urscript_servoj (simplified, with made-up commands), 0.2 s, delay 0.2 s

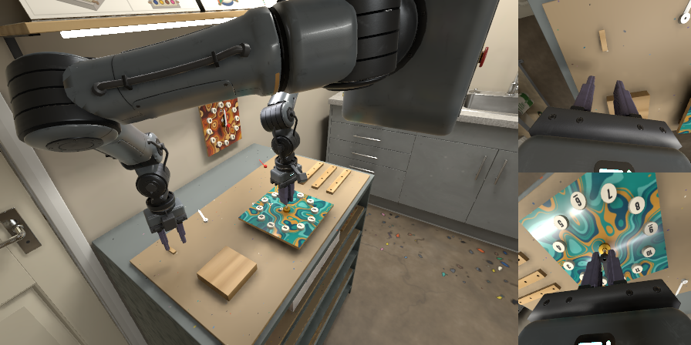R joints 79 3 -122 105 -61 -19 -154, 292 -3 99, 0 0 -100, 27 96 0, 15. L joints 83 50 -121 92 -54 -6 -69, 451 338 103, 0 0 -100, -36 -93 0, 36. Torso joints 770. Base. Camera -86 584 633, 55 -66 -52, -79 -61 -7
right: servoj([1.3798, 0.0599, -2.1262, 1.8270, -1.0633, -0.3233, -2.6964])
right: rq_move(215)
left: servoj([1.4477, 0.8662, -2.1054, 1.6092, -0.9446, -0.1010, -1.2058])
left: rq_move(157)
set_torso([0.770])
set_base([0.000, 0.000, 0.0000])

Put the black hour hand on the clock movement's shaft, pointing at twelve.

right: servoj([1.3607, 0.0551, -2.1404, 1.8012, -1.0452, -0.3322, -2.7153])
right: rq_move(254)
